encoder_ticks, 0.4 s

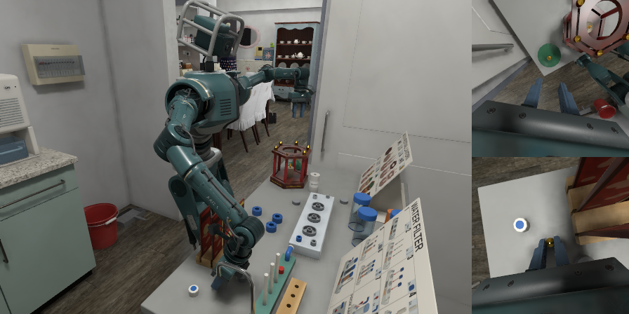R joints 74 67 -113 60 101 -79 -7, 334 -572 837, -41 1 -91, 4 100 -1, 16. L joints 131 76 -120 120 -77 94 -8, 360 340 1112, 0 0 -100, -76 -65 0, 33. Torso joints 465. Base. Camera 592 -1092 1436, -35 86 -37, 93 38 1
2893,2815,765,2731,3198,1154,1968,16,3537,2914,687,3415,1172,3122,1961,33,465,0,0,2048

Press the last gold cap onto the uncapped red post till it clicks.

2936,2843,777,2783,3172,1109,1996,0,3537,2914,687,3415,1172,3122,1961,33,465,0,0,2048
